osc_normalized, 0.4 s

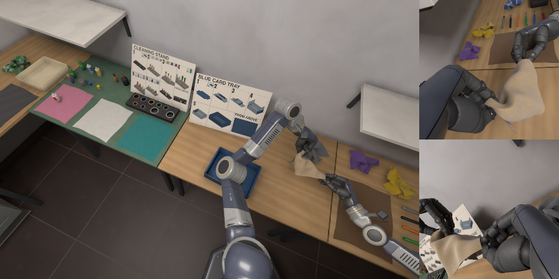R 493 -35 257, 16 98 -10, 99 -16 0, 0, tips 16 47 121, 22 57 126, 5 49 123, -12 49 122, -27 51 109. L 548 88 299, -29 -13 -95, -45 89 1, 0, tips 13 -45 122, 23 -57 127, 5 -51 124, -13 -49 122, -27 -50 109. Base. Camera 61 334 1004, 48 15 -86, 37 -93 5

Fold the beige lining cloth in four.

[-0.002, -0.001, 0.027, -0.159, 0.030, -0.007, 1.00, 0.000, 0.000, 0.000, 0.000, 0.000, 0.000, 0.000, 0.000, 0.000, 0.000, 0.000, 0.000, 0.000, 0.000, 0.000, 0.002, 0.015, -0.022, 0.000, 0.000, 0.000, 1.00, 0.000, 0.000, 0.000, 0.000, 0.000, 0.000, 0.000, 0.000, 0.000, 0.000, 0.000, 0.000, 0.000, 0.000, 0.000, 0.000, 0.000, 0.000]
